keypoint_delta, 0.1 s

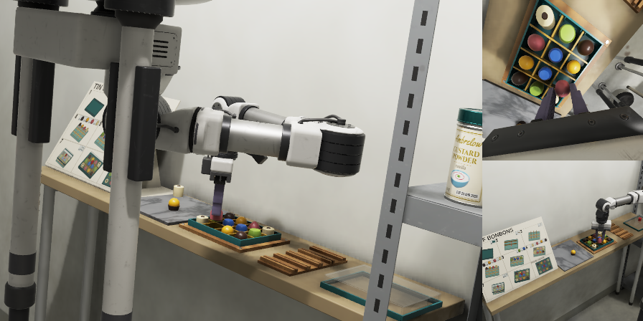R -10 377 1502, -1 100 0, -1 0 -100, 28. Camera 440, 2 17 99, 99 -12 0

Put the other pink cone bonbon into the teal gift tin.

R499504499502500497502500506
